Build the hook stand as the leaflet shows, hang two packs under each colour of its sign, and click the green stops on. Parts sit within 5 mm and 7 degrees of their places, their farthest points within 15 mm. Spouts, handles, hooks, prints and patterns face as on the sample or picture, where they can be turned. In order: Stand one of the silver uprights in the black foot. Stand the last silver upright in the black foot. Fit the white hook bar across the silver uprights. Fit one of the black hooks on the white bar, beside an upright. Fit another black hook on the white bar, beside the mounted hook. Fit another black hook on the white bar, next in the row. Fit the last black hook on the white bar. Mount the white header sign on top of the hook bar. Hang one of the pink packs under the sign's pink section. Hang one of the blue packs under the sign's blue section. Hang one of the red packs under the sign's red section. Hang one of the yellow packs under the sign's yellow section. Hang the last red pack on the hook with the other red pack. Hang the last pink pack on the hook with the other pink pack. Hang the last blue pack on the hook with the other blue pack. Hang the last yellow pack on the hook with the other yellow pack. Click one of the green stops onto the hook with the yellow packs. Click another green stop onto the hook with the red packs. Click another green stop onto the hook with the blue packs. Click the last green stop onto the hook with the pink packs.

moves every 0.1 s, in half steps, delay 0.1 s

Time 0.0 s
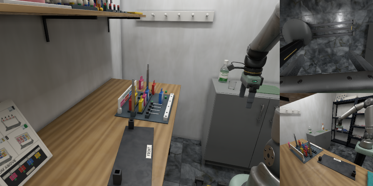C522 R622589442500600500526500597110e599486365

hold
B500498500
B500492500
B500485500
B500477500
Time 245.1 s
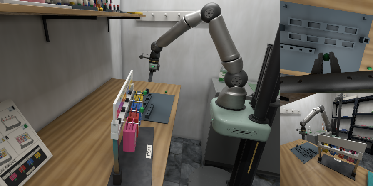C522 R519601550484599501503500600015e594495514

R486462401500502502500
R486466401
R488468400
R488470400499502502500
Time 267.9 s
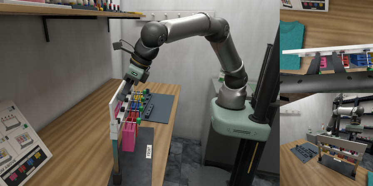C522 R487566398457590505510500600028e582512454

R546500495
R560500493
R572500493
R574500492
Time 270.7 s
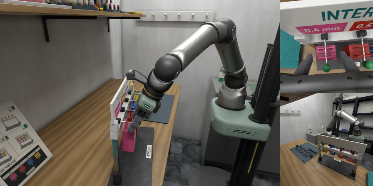C522 R495588389453588505510500600068e585514448

R486524503
R496510501
hold
R500500500
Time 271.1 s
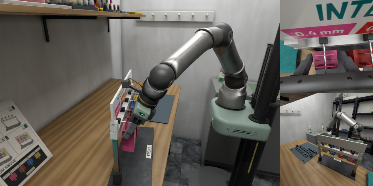C522 R491595390453588505510500600068e582517447

R500500500500500500481
hold
hold
R500500500500500500496
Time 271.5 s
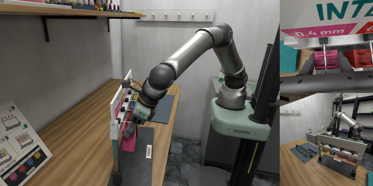C522 R491595390453588505510500600052e582517447

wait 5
R500496500
R502496500
R505498497
R507502496
hold
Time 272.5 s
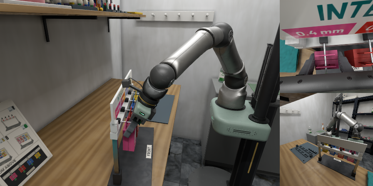C522 R492594390453588505510500600052e582517447

R500502502500500500515
hold
hold
hold
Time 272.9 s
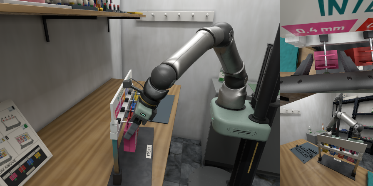C522 R492595390453588505510500600067e583517447

R504496499
R508486498
R518468498
R528448497
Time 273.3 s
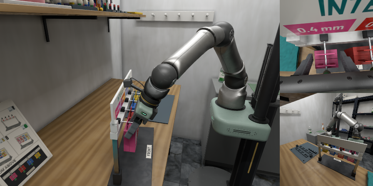C522 R493594390453588505510500600067e583516447

R537434499
R542430504499500496500
R549436515500500492500
R554442528501500485500
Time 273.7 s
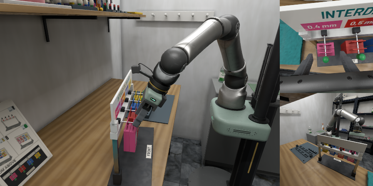C522 R499582389453588504510500600067e589509450

R556450536499500480500
R553456540497500480500
R544466537498500482500
R531476525499502486500
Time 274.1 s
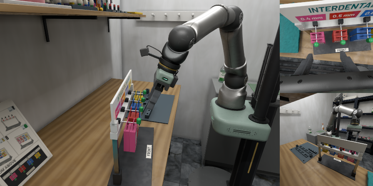C522 R512569397465593503510500600067e595500459

R515488513
R507496504
hold
hold
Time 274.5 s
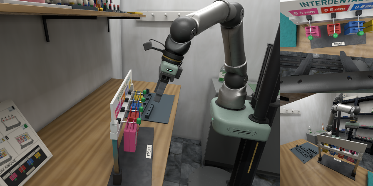C522 R517565400470595503510500599067e597498463

hold
hold
hold
hold
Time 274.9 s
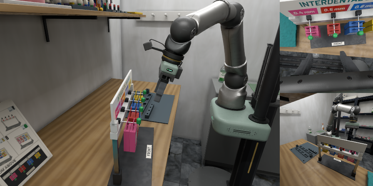C522 R517565401470595503510500599067e597498463

hold
hold
hold
hold
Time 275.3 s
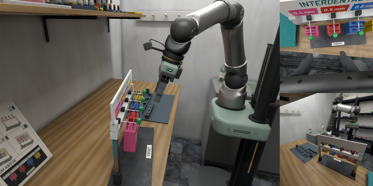C522 R517565401470595503510500599067e597498463

done
